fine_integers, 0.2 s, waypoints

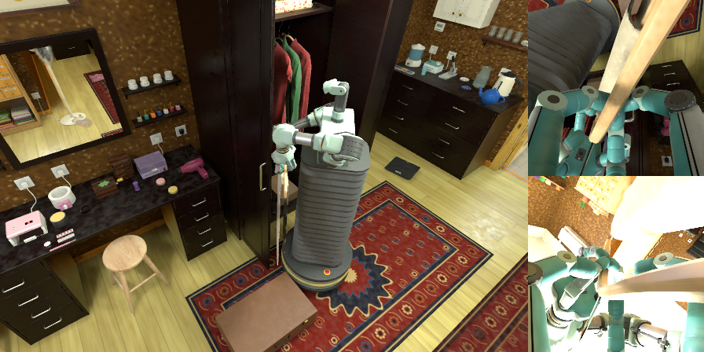R 259 307 1314, -11 99 -13, -99 -11 -5, 41, tips 0 -29 133, 24 14 133, -24 14 133. L 258 365 1319, -5 -20 -98, 50 84 -20, 0, tips 0 7 133, 7 -5 134, -7 -4 133. Camera 149 1477 2275, 14 -73 -67, -98 -18 0
25893,30685,131374,-14085,12053,11895,4109,0,-2938,13275,2415,1389,13275,-2444,1447,13264,25784,36544,131858,8233,30100,-3273,0,0,736,13294,672,-505,13358,-675,-386,13280

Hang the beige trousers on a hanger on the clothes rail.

25932,31247,131238,-14032,12075,11908,2176,0,-2001,13286,1414,860,13277,-1584,888,13269,25784,36571,132048,8234,30092,-3292,0,0,545,13076,203,-346,13042,-281,-280,13053
